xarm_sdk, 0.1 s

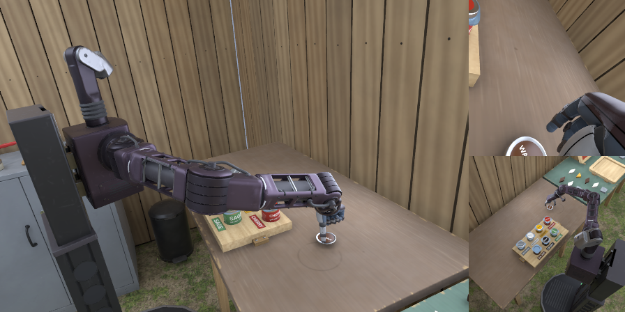R 443 -491 856, 0 0 -100, 88 48 0, 44, tips 12 1 104, 13 78 105, 5 36 62, -8 34 56, -17 33 50. Base. Camera -130 -945 1374, 52 77 -36, 79 -59 -12
arm.set_servo_cartesian([442.6, -491.1, 856.3, -180.0, -0.2, 118.7])
arm.set_gripper_position(461)
arm.move_thumb(12.3, 0.8, 104.3)
arm.move_index(12.6, 77.7, 105.1)
arm.move_middle(5.2, 36.4, 62.3)
arm.move_ring(-8.2, 33.6, 55.6)
arm.move_little(-17.4, 32.6, 50.1)
base.move(0.0, 0.0, 0.0)

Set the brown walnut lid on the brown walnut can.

arm.set_servo_cartesian([442.2, -491.6, 843.6, -180.0, -0.1, 118.8])
arm.set_gripper_position(401)
arm.move_thumb(12.3, 5.3, 104.3)
arm.move_index(12.6, 73.6, 105.1)
arm.move_middle(5.2, 36.5, 61.8)
arm.move_ring(-9.1, 33.6, 55.8)
arm.move_little(-17.9, 32.6, 49.6)
base.move(0.0, 0.1, 0.0)
